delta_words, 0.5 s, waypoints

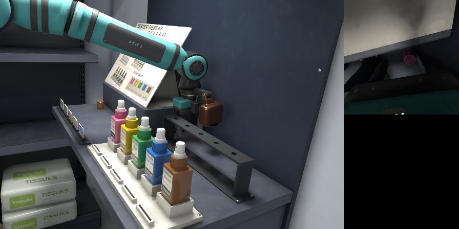R 90 336 881, 9 99 5, 85 -10 52, 76. Camera 1165, 3 31 95, 100 -9 0

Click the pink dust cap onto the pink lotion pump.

R right 0 close 66
